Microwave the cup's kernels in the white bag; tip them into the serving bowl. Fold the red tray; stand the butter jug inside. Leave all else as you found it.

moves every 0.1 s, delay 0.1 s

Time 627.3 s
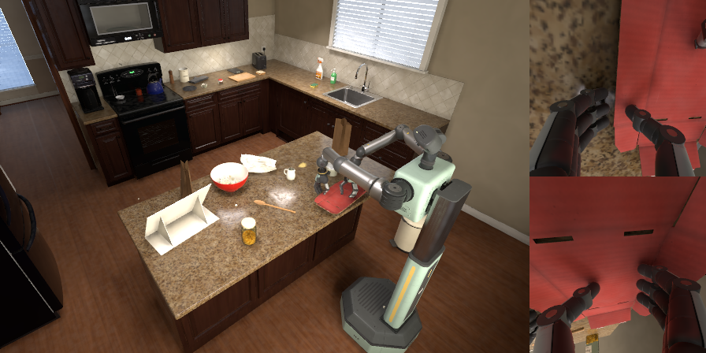C536 R641843662477585452575484436051t500466644i523536647m500534647r477534647e722739694 L598844669510599488568484429021t500520645i523479648m500481647r477482647e608748610

Rt500485502
L498502499i500501500
Rt500485502 L497502499i500501500
hold
Ri500490499
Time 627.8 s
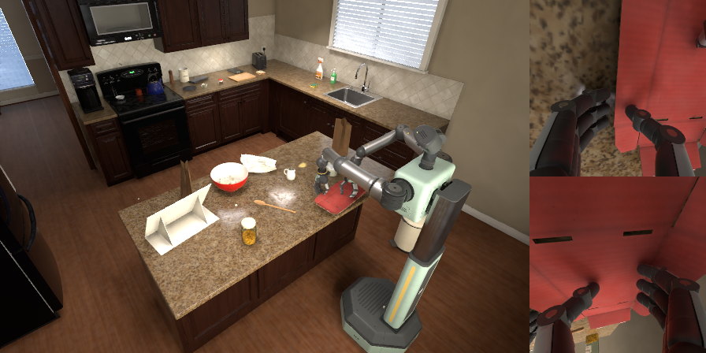C536 R641843662477585452575484436051t500465645i523535647m500534647r477534647e722739694 L598844669510599488568484429020t500520645i523481647m500482647r477482647e608748610

hold
L500501499500500499500
L502502497500499498500
L503502495499499498500
Rt500486502 L503501494498500497500
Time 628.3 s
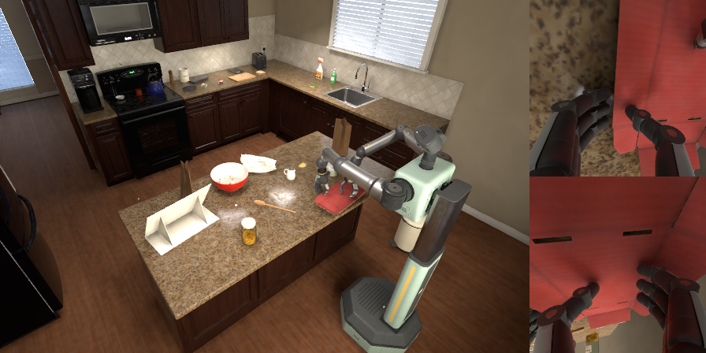C536 R641843662477585452575484436051t500465645i523535647m500534647r477534647e723739694 L599844668512599487568483429020t500520645i523482647m500482647r477482647e608749610

L503503493496500496500e510502507
L501504492494499495500e523509514
L502501496494500495500e532515517
L502501498i500503499m500503499
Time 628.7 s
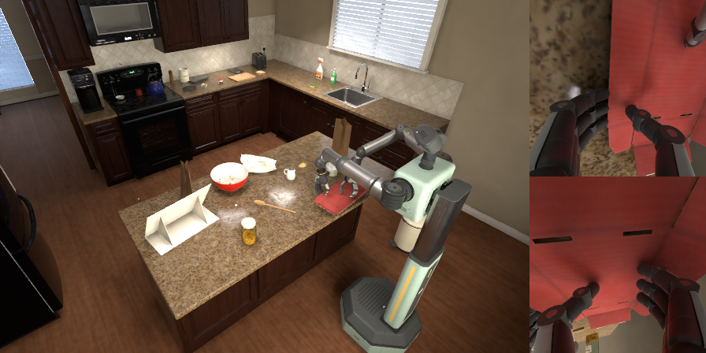C536 R641843662477585452575484436051t500465645i523535647m500534647r477534647e723739694 L599844667517597482568475431022t500520645i523479647m500480647r477480647e612750613

Ri500489499 Li500504499r500504499
L501502496499500499500m500504499
R501513499 Li500505499m500505499
Rt500486501i500489498 Lr500505499
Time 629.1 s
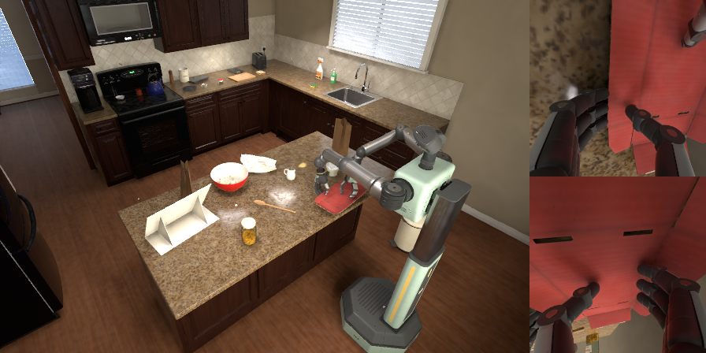C536 R641843662477585452575484436051t500465645i523535647m500534647r477534647e723739694 L599844667519596481567473431022t500520645i523480647m500480647r477480647e617752615

L502501497499500499500i500506499m500505499
L503499496499500498500m500505499r500505498
R501513499 L503496495498500498500i500506499m500506499r500505498e500495500
L503495494r500506498
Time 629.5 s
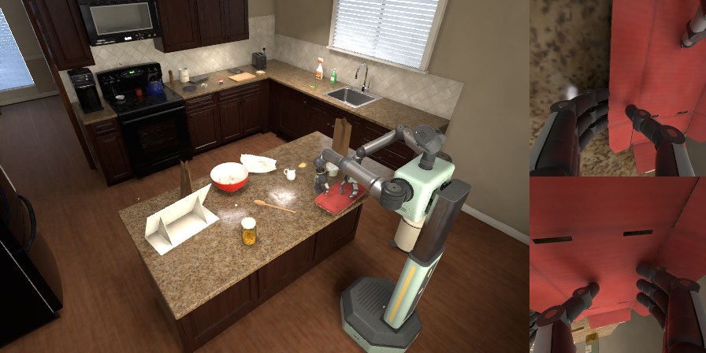C536 R641843662477585452575484436051t500465644i523533646m500534647r477534647e723739694 L599843667520596480567472431022t500520645i523480647m500480647r477480647e618752615

Ri500491499 L504494494i500507498m500506498
Rt500487502 L505494494499500498500m500507498e496493498
Ri500491500 L505493493498500498500r500506498e497491499
Ri500492500 L506493492497500498500i500508498m500507498r500507498e499490499
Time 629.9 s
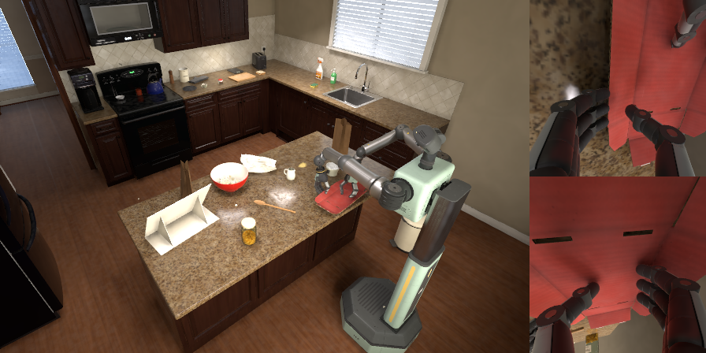C536 R641843662477585452575484436051t500465644i523533646m500534647r477534647e723739694 L600840667521596479566471431021t500520645i523480647m500481647r477481647e616748615

L508493491497500498500e498491499
R501514499 L509495489498500498500m500508498e493493497
L510497487
Ri500492500 L512501485500500500500i500509497m500508497
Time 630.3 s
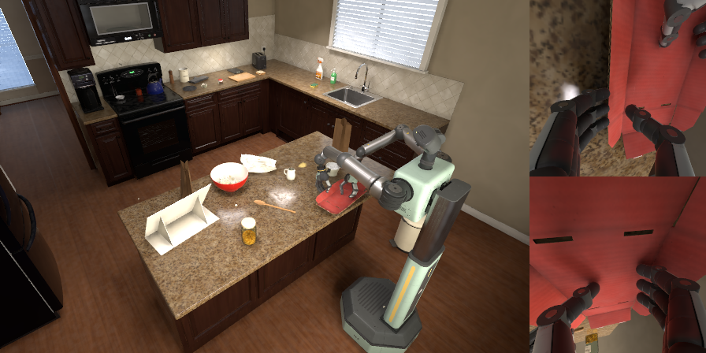C536 R641843662477585452575484436051t500466644i523534646m500534647r477534647e723739694 L602836665522595478566469432021t500520645i523480647m500481647r477482646e613743613

L513503486501500501500r500506499
L511505489r500505500
hold
Ri500493500 L502501498500500499500r500502500
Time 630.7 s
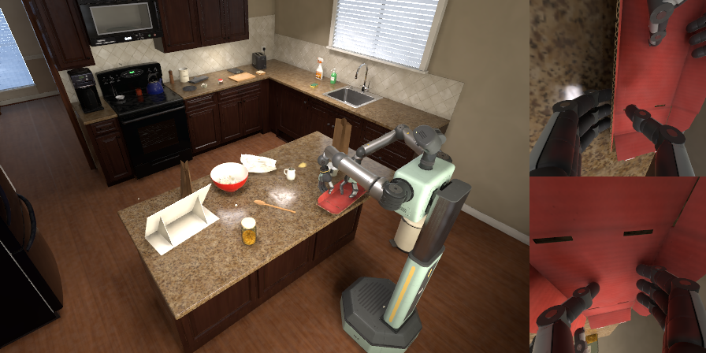C536 R641843662477585452575484436051t500465644i523533646m500534647r477534647e723739694 L605836661520596479567471431017t500520645i523485645m500485645r477485646e605739608

Lm500503500r500501501
Li500502500m500502501r500500501
L502501496500500500500m500501501
L506502492502500503500i500501500m500501500r500499500
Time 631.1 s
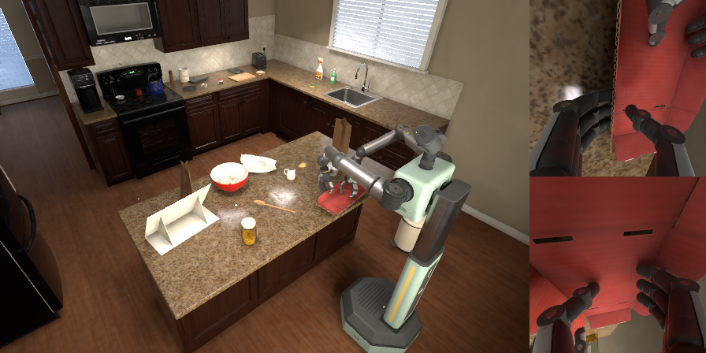C536 R641843662477585452575484436051t500465644i523534646m500534647r477534647e723739694 L605836661520596480567471431017t500520645i523485646m500485646r477485647e604739607

Ri500494501 L511502489505500505500m500501500
L513501487506501505500i500501500m500501500
L512501487505501504500r500500499
L512503488m500501499
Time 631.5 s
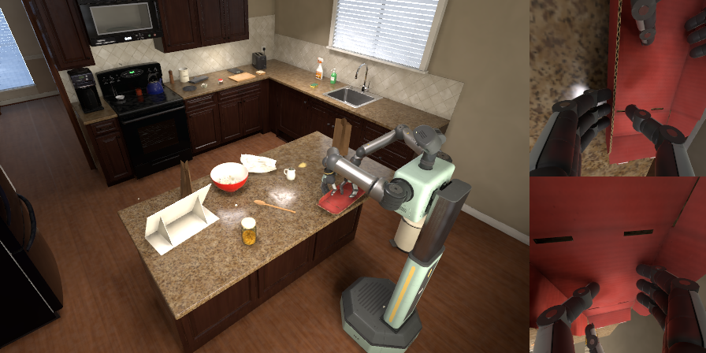C536 R641843662477585452575484436051t500466644i523534647m500534647r477534647e722739694 L609836657513598486568481429019t500520645i523483646m500483647r477483647e596737600

R501514499 L511503489i500502500
Ri500495500 L511505489499500499500
Rt500487501 L511507489i500508498m500507498r500506498
L511509489i500510498m500510498r500509498
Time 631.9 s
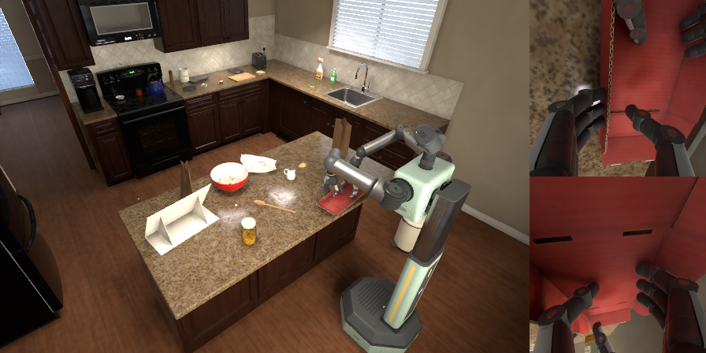C536 R641843662477585452575485436051t500465645i523533646m500534647r477534647e723739694 L611836655511599489569485429026t500520645i523476648m500475648r477475648e591736596

R500513500i500496501 L511510489i500513497m500512497r500511498
Ri500497501 Li500515497m500514497r500513497
Ri500498501 L508509492i500516497m500515497r500515497
Ri500499501 L504506497i500517496m500516496r500516497
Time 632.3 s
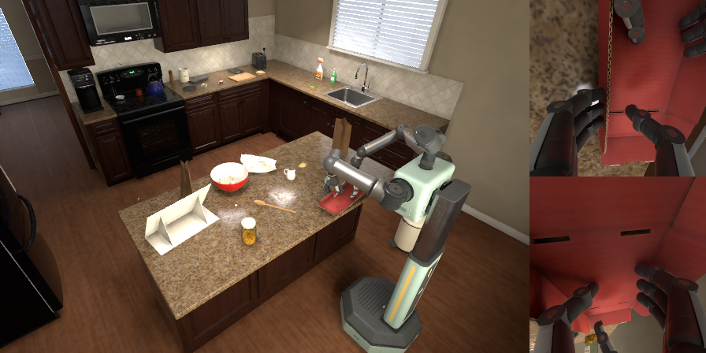C536 R641843662477585453575485436052t500464645i523532646m500534647r477534647e723739694 L612836654510599490570486430027t500520645i523475648m500475648r477475648e590736595

L499504501i500518496m500517496r500516497
Rt500488500i500500501 L495503506i500517496m500516496r500515496
Ri500500502 L491499510i500514496m500514496
L487489514
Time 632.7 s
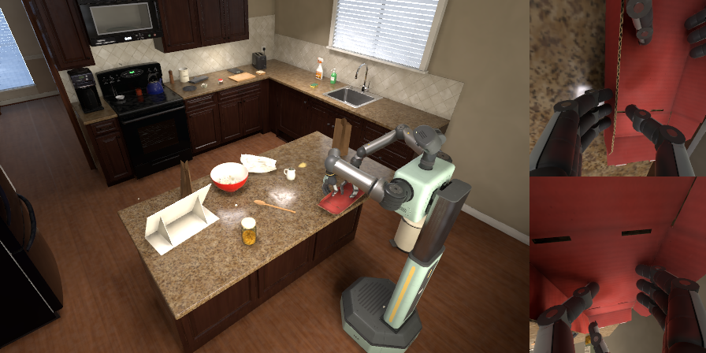C536 R641843662477585453575485436051t500465645i523533646m500534647r477534647e723739694 L609837657512599488569483429015t500520645i523486646m500487646r477487646e592737597

Ri500499502 L487480512501500499500m500505498
Ri500499502 L496475501507500499500i500502499m500501500r500496501
R501513499 L503476492511500499500i500497500m500496501r500492502e473484468
R501514499 L503485493i500491503m500491503r500491503
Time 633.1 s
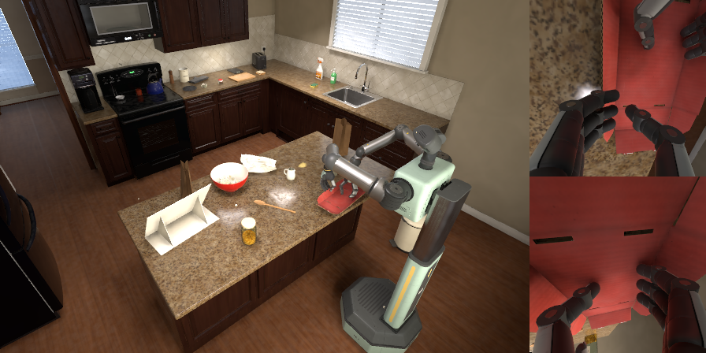C536 R641843662478585452576484437050t500466644i523534647m500534647r477534647e722739694 L606828660513599494569487428009t500520645i523493644m500493644r477490644e592734597

R501514499 L501496498502500499500i500490503m500491503
Ri500500501 Lm500493502
hold
R501515499t500486502i500500501 Lr500499500
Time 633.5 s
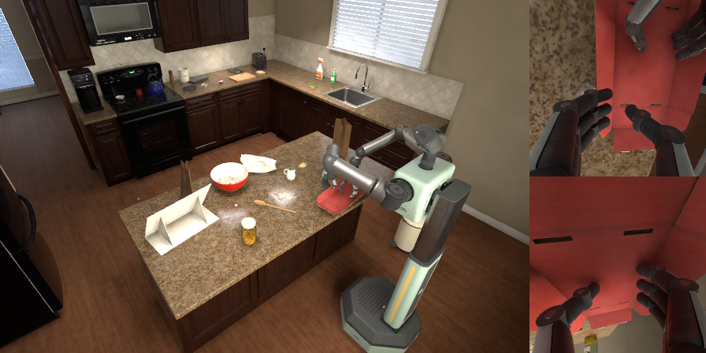C536 R641843662478585452576483437050t500466644i523534647m500534647r477534647e722739694 L607826659514599499568489428018t500520645i523483646m500483647r477483647e588731591

hold
Rt500485502 L509502490506499500500e485508482
L523503479514499499500e468522458
L530503471519499498500e464531445
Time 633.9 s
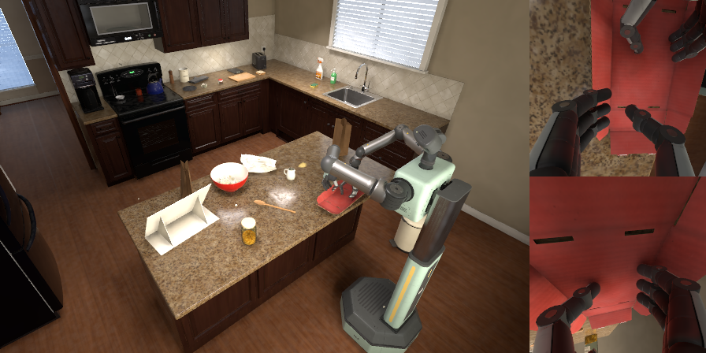C536 R641843662478585451576484437050t500466644i523535646m500534647r477534647e722739694 L610827656514599505569494428020t500520645i523483647m500482647r477482647e585732588

Rt500484502 L535502467522498498500
L536503468522498498500
L524501480514499498500
hold
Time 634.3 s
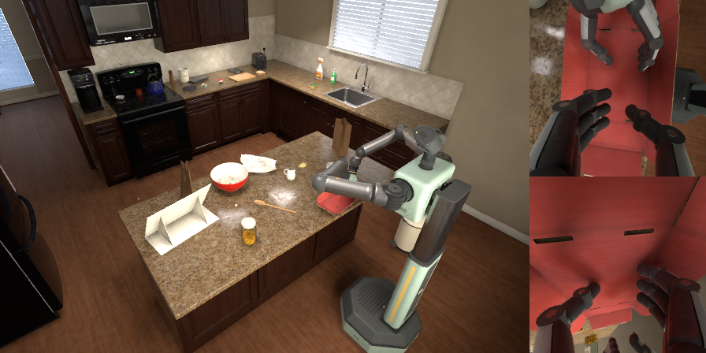C536 R641843662478585452575484436050t500466644i523534646m500534647r477534647e722739694 L625828643515593534570514430020t500520645i523483647m500482647r477482647e571744564

Rt500484502i500500502
hold
hold
hold
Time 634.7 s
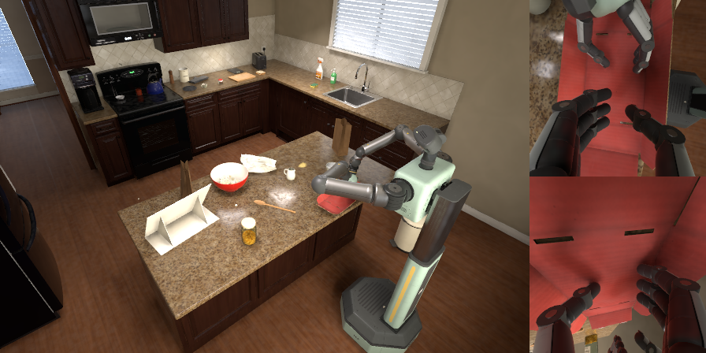C536 R641843662478585452575484436050t500466644i523535646m500534647r477534647e722739694 L625828643516592536571515431020t500520645i523483647m500482647r477482647e570745561

Rt500483502 Lt500506502i500494502m500494502r500494502
Lt500529504i500472504m500472504r500472504
Lt500558497i500444498m500444498r500444498
Lt500568485i500428483m500428483r500428483
Lt500558477i500444479m500444479r500444479
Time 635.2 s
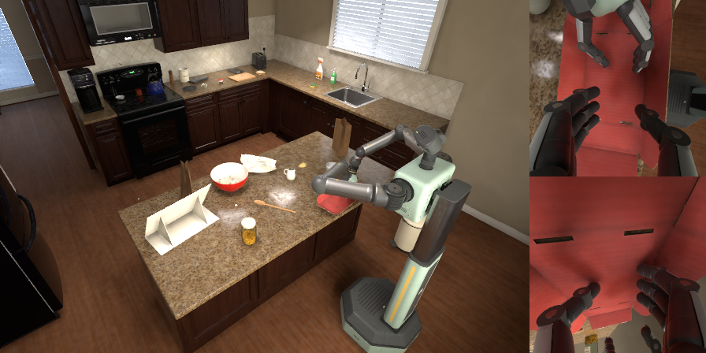C536 R641843662478585452575484436050t500466644i523534647m500534647r477534647e722739694 L625828643516592536570515431070t500543649i523456651m500455651r477455651e570745561

Lt500536478i500467481m500468481r500468481
Rt500482503 Lt500517488m500487490r500487490
Lt500507494
Rt500482502
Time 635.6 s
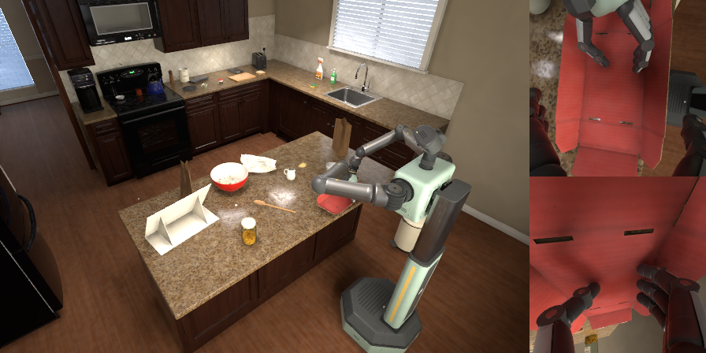C536 R641843662478585452575484436050t500466644i523534647m500534647r477534647e722739694 L625828643516592536570515431126t500596631i523400630m500400630r477400630e570745561

R502514499 L500503501500499501500t500505495
L502512502502499502500t500503497
R501514499 L504520503503498502500
L505523503503498503500
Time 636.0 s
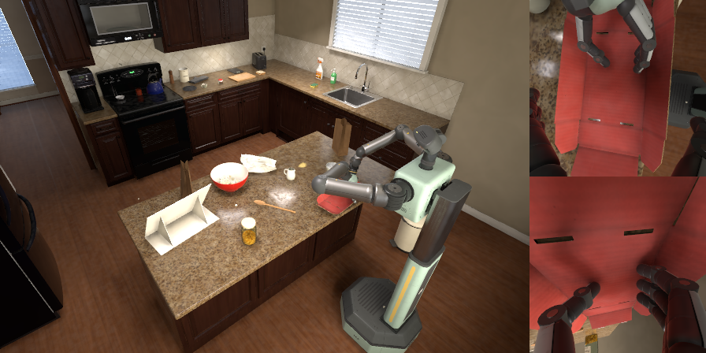C536 R641843662477585452575484436050t500466645i523534647m500534647r477534647e722739694 L626830644514592537571517431126t500602626i523400630m500398629r477398629e571746562

L502519505503498503500
L495513509502498502500
Rt500481501 L488506513501498502500
L485501515500498501500
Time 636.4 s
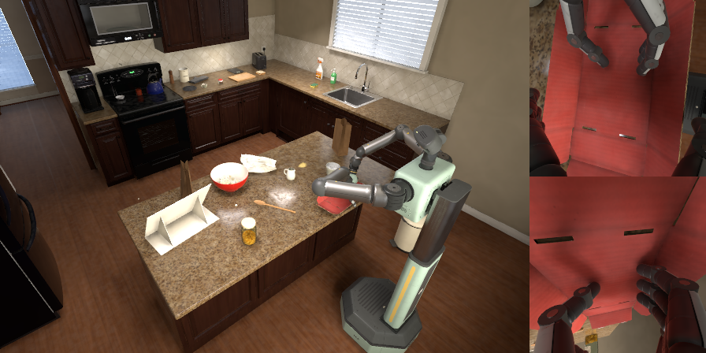C536 R641843662477585452575484436050t500466645i523534647m500534647r477534647e722739694 L626838646509591541572522434126t500602625i523400630m500398629r477398629e572752565

Ri500501501 L484500515499498500500
L485505514496500497500e503498508
L489510510493502494500e503498509
L493516506491503491500
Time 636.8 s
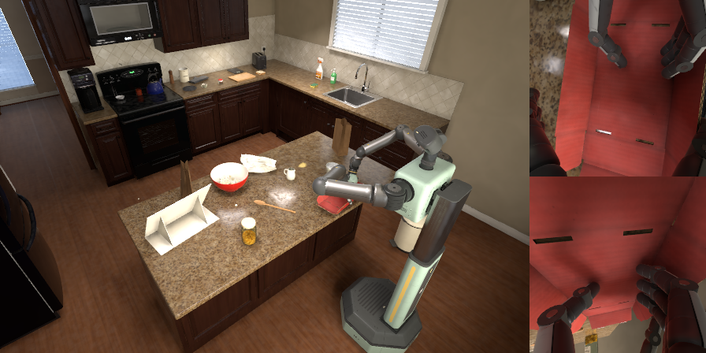C536 R641843662477585452575484436051t500466645i523533647m500534647r477534647e722739694 L621838652510592538573518435126t500603625i523400630m500398629r477398629e573752567

Ri500502501 L499518500491504491500
L506513492494503494500
R501514499t500482501 L509508488
L509507489
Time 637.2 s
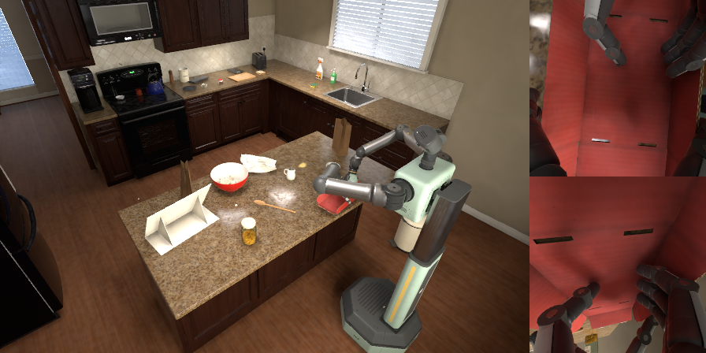C536 R641843662477585452575484436050t500466645i523534647m500534647r477534647e722739694 L620843652523594525572501431126t500602625i523400630m500398629r477394626e574753571

Rt500481501i500501501 L506508492499501499500r500506505
Li500498498r500508506
Li500497498r500509507
Ri500502501 Lt500500501m500502502r500509507
